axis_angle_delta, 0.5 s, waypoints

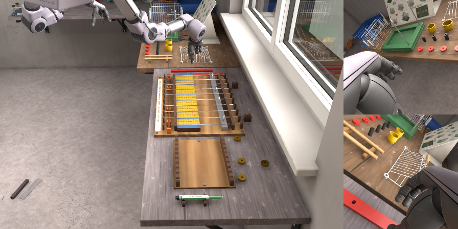R 617 -183 59, 0 0 -100, 77 64 0, 39, tips 15 19 124, 23 73 125, 5 74 125, -11 40 66, -27 38 59. L 487 386 190, 0 0 -100, -100 0 0, 96, tips 15 12 123, 26 -105 124, 5 -106 125, -16 -106 122, -40 -102 103. Base. Camera -720 -1145 743, 65 54 -53, 63 -78 -1

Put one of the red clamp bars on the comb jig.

right position: 0.0 0.0 -1.6; rotation: 0.04 -0.74 -0.67 0.3; gripper: 3.3; thumb: 0.0 0.5 0.0; index: 0.0 -0.3 -0.1; middle: 0.0 -0.3 -0.1; ring: 0.0 0.0 -0.1; little: 0.0 0.0 -0.1
left position: 0.0 0.0 0.1; rotation: -0.21 0.29 -0.94 0.2; thumb: 0.0 0.0 0.0; index: 0.0 0.0 0.0; middle: 0.0 0.0 0.0
base: 0.0 0.0 0.0
